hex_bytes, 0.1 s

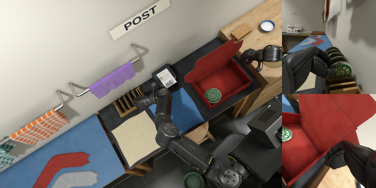R 327 1349 654, 0 100 1, -74 -1 67, 4, tips 13 31 105, 18 47 105, 3 48 106, -11 48 102, -23 50 92. L -300 1403 499, -58 68 45, 73 20 65, 18, tips 12 -24 104, 18 -55 106, 4 -55 106, -11 -55 102, -24 -57 92. Base. Camera 1502, -18 92 35, 98 19 0

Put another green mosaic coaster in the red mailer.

800800800800800800F378008008008008008008008008008008008008008008007FC806821800800800C85800800800800800800800800800800800800800800800800800800
